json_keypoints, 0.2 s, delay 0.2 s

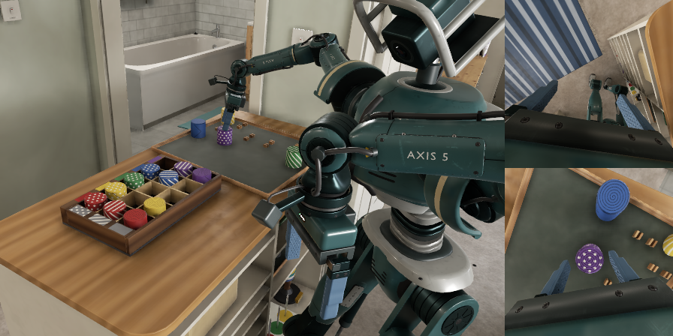R 229 -730 86, 24 -6 -97, -22 -98 0, 72. L 370 259 252, 0 0 -100, 0 -100 0, 110. Base. Camera 609 661 659, -30 -84 -46, -95 31 6
{"right": {"points": [199.7, -723.4, 202.0, 238.6, -685.2, 85.7, 218.5, -774.8, 85.8]}, "left": {"points": [370.0, 259.3, 372.0, 370.1, 194.3, 252.0, 370.0, 324.3, 252.0]}, "base": [0.0, 0.0, 0.000]}

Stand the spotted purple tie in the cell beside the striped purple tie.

{"right": {"points": [199.6, -723.6, 185.5, 238.6, -685.5, 69.1, 218.4, -775.0, 69.3]}, "left": {"points": [370.1, 259.2, 372.0, 370.2, 194.2, 252.0, 370.1, 324.2, 252.0]}}
